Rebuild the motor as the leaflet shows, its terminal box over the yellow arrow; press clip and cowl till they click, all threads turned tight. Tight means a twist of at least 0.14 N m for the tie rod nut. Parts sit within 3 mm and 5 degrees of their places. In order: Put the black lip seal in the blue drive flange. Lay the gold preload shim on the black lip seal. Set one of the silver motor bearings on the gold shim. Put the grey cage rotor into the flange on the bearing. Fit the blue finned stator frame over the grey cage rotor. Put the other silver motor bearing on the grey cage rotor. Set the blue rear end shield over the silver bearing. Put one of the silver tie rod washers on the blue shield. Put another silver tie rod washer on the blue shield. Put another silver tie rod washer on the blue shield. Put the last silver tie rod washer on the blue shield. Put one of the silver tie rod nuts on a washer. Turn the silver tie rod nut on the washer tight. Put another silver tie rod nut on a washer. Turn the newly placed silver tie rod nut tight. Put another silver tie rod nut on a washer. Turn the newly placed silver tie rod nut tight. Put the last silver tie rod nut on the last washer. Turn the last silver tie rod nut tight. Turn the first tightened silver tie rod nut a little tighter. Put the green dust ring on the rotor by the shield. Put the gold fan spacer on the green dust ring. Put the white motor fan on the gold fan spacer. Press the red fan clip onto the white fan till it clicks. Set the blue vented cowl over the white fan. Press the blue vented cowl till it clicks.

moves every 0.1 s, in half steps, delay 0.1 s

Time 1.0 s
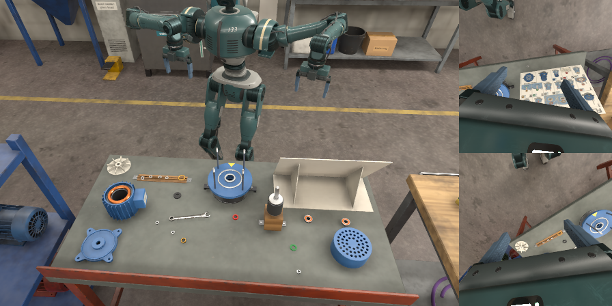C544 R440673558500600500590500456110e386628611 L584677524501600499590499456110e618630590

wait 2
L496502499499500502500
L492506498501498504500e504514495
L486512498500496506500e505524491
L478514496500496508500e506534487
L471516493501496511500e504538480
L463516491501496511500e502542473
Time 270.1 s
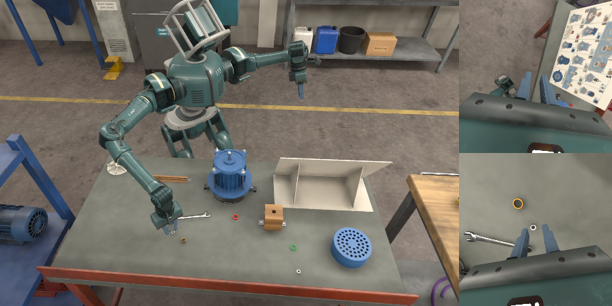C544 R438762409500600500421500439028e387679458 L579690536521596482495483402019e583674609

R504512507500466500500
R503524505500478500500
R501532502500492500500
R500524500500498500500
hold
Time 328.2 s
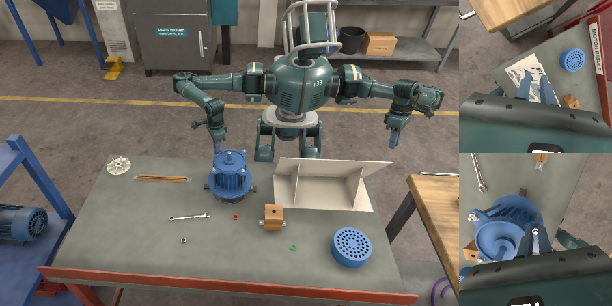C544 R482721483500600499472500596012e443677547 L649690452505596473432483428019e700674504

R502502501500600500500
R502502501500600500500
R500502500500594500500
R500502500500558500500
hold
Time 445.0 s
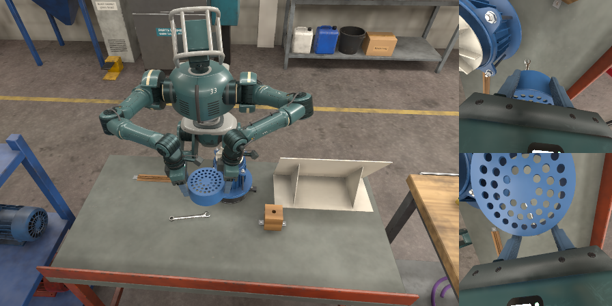C544 R459712427517599501508500400060e388669469 L494711428483599497509499400060e563657474

R548428570501490496500 L529428577501492502500
R549442575501490498500 L533442580501494502500
R550462577501492496500 L532464582501494504500
R552482580501494496500 L534484583
R550504579 L533504579501498502500e549516554
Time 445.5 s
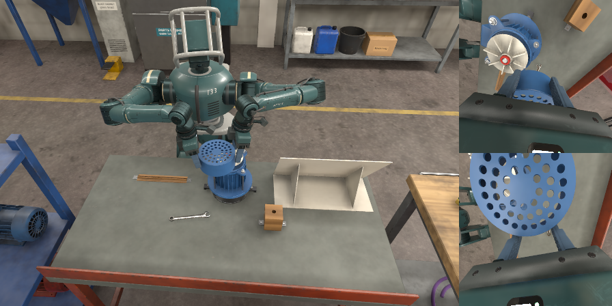C544 R469695445516599503516500401060e391660470 L503695450483598496517499402060e576653489

R546518576 L531518574
R541524566 L523524563
R533524551e511502497 L518526547
R524530532e507508496 L508532529
R516536517e499514496 L500536515
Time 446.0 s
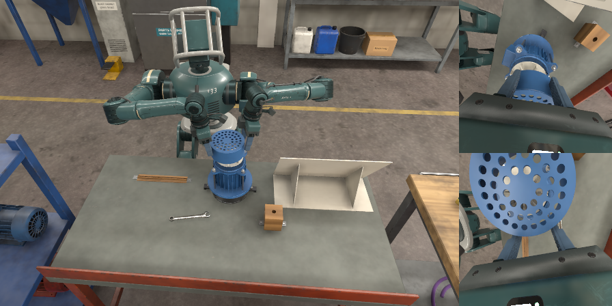C544 R478700463516599503517500401060e395659470 L512699468484599496518499402060e587660502

R512540508 L496540505
R509534505499498496500 L494536500
R510520503 L494522500
hold
R509498505501498496500
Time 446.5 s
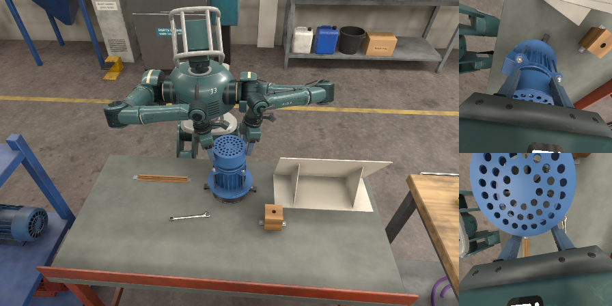C544 R479709465516599503517500402060e394663469 L513708470484599496519500402060e589664503

hold
R510500503 L492500498
R510504503 L494506500
R509510505499498496500 L494512500496500505500
R509512505 L494516500
R509514505 L494514500
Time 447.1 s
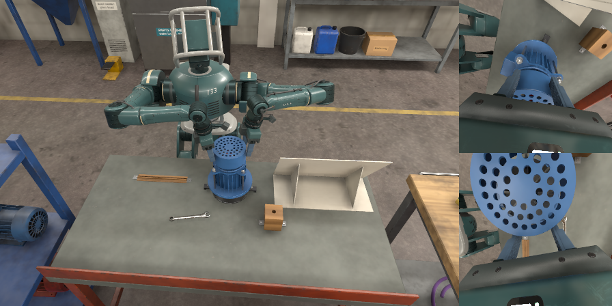C544 R479711465516599503518500402060e394664469 L513710470483599496519499402060e590665504

R509514505 L494514498
R510514503 L492516498
R510514503 L492516498
R509512505 L494514500
R509506505
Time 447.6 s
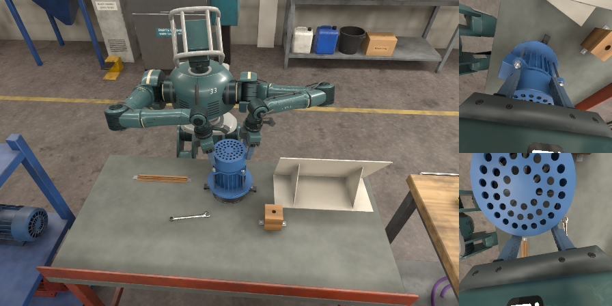C544 R479715465516599502518500402060e394666468 L513715470483599496519499402060e590667504

R507504504
R499504502 L502504501
R493504502 L508504502
R492502500 L508502502
hold
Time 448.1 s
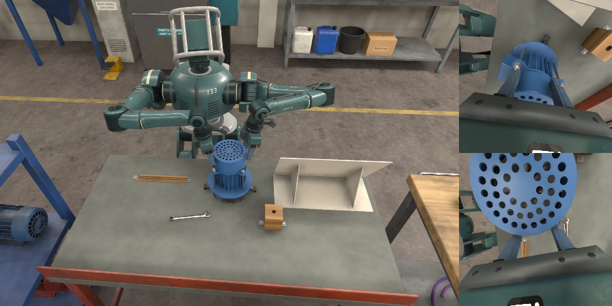C544 R478716465518598503518499402060e393667468 L514716470482598495519499402059e591668505

hold
hold
R500476500
R498452499
R488444499498500501500
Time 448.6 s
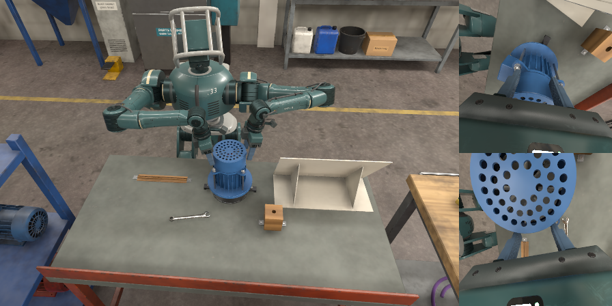C544 R478714465518598503518500402060e392666469 L515716470482598495519499402059e592668506

R471450498497500503500 L500496500
R443462494494502505500 L501470498
R419474491494502507500 L496444499
R405480491492500506500 L470438495500502492500e465444463
R399484489491500508500 L443446489503500482471e435414431
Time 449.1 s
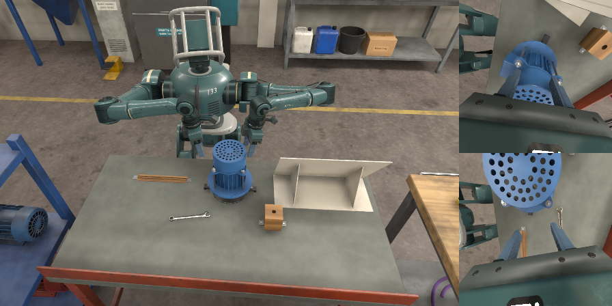C544 R466702464515599499517496402060e383660472 L514709470481598495519498402059e591666505

R395488488491500508500 L425466486506500479500e412412418
R397488489493500508500 L427488487506500479500
R401486490493500510500 L448510491503500484500
R401486488491502510500e435502550 L470522495500500492500
R403486490491502508500e438502555 L488516499
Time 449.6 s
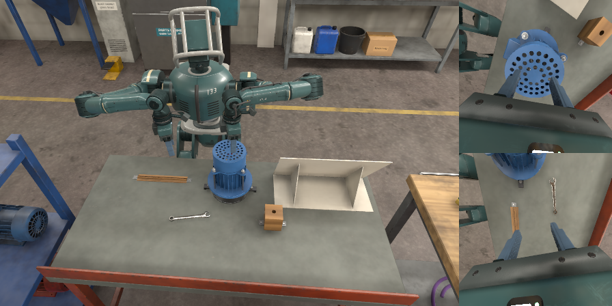C544 R438698460508599490518489402060e362661483 L497702467499600499518499402055e570647486

R401486490491500508500 L496506499
R399486489491500508500
R399486489493502508500
R401486490493502510500
R400486487491500510500
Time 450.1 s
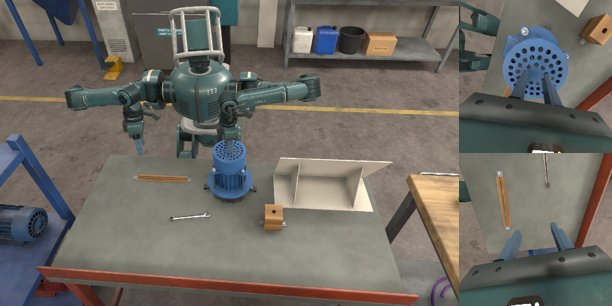C544 R410694456501598482518482403060e345664499 L496704467500600499518499402030e568647485

R400486487491500508500
R405488491491502508500
R421490491494502507500e479508544
R443492494496500505500
R470494495497500503500
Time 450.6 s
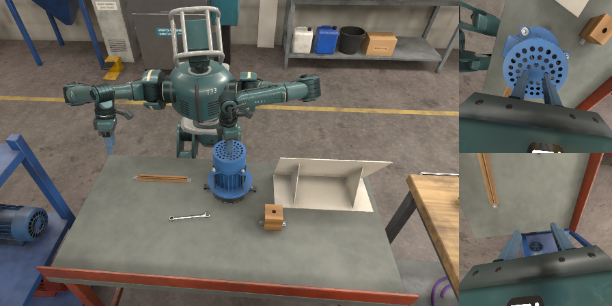C544 R384691453494597475519476405060e336668513 L496704467500600499518499402030e568647485

hold
R500500500
hold
hold
L500506500
L500514500
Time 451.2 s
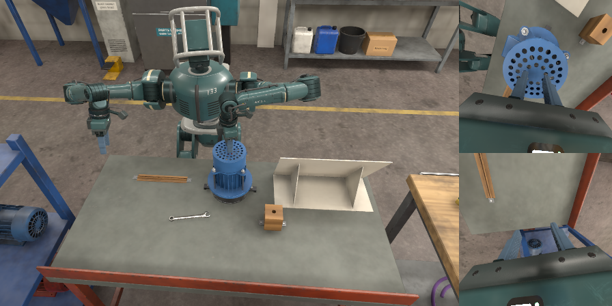C544 R380690452492596473519475405060e335669516 L496704467500600499518499402030e568647485

L500516500
L500514500
L500514500
L500520500
L500526500
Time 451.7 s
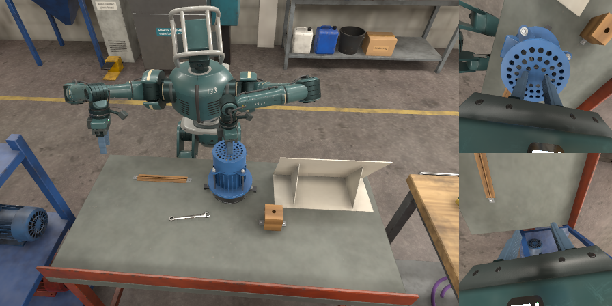C544 R380690453492596473519475405060e335669515 L496707467500600499518499402030e569648484

L500532500
hold
hold
R501502498500500500540 L499502502
R501500498500500500540 L504474499e501488511
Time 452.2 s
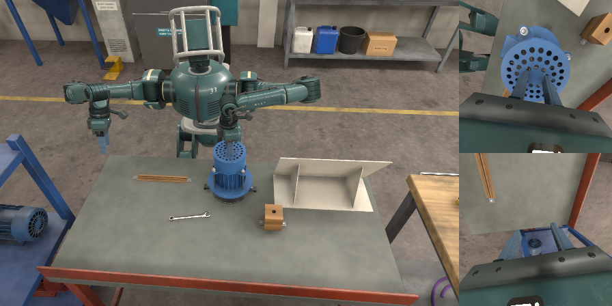C544 R380690453492596473519475405060e335669516 L496707467500600499518499402030e569649484

R501498498500500500540 L524448482494500500500e517486526
R499496502500500500537 L549438468490500499540e533494537
R500500500 L570454454486500498540
L581472445484500497540
L583480445484500497540
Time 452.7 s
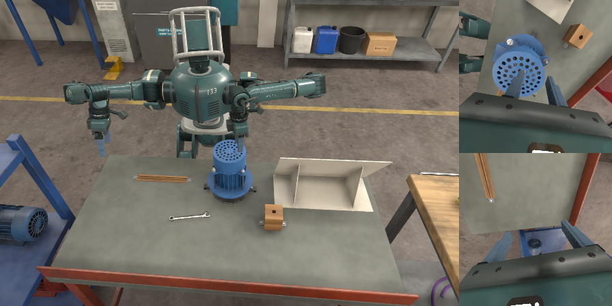C544 R380690452492596473519475405105e335669516 L508695459501600491518491402048e575648491

L583480443482500497540
L584480441480500496540e535524537
L580482446482500497539
L565486457487500496500
L549490467490500497500
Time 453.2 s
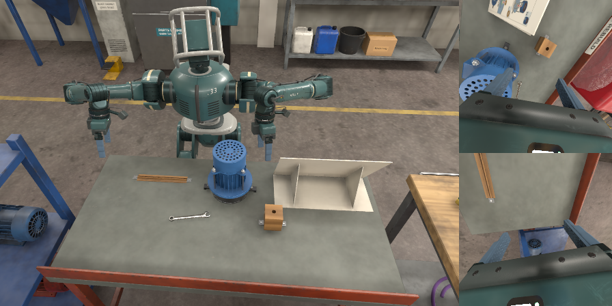C544 R380690452492596473519475405110e335669516 L531690445503597476518476405093e586656501

L524494482494500498500
hold
L500500500
hold
hold
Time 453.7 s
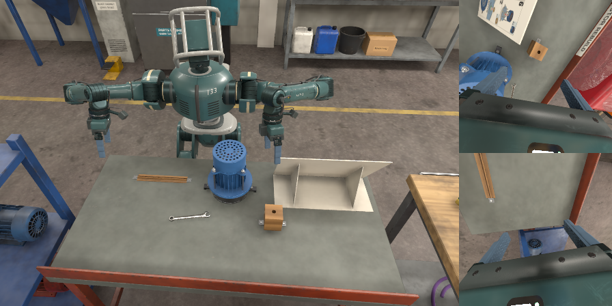C544 R380690452492596473519475405110e335669516 L536689441504596473517472406110e587659503

hold
hold
hold
hold
hold
